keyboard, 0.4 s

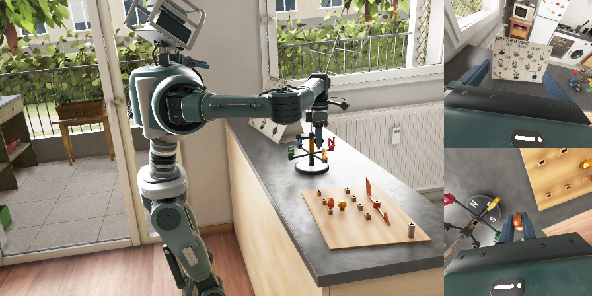R 298 454 1255, -1 100 0, -15 -1 -99, 17. L -103 241 1930, 94 29 16, 16 1 -99, 110. Base. Camera 612, -3 33 94, 100 9 0

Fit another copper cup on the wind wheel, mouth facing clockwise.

R> d3 r13 w28 e16 x17
